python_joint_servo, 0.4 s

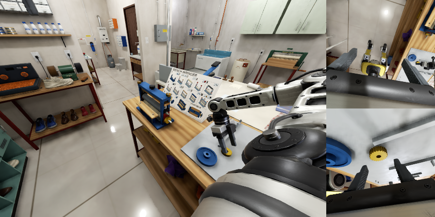R joints 38 100 -72 104 98 -90 10, 154 -502 56, -57 8 -82, -13 -99 0, 64. L joints 151 -5 -127 43 -22 113 -139, 403 15 531, 0 0 -100, 0 -100 0, 110. Torso joints 464. Base. Head -40 34. Camera 108 -57 495, 63 -53 -56, -64 -77 0
right.servo_j([0.666, 1.751, -1.256, 1.813, 1.702, -1.576, 0.174])
right.gripper.move(0.064)
left.servo_j([2.628, -0.092, -2.212, 0.742, -0.386, 1.977, -2.418])
left.gripper.move(0.110)
torso.move(0.464)
base.move(0.000, 0.000, 0.000)
head.move(-0.698, 0.600)

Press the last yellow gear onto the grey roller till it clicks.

right.servo_j([0.638, 1.697, -1.281, 1.768, 1.679, -1.526, 0.175])
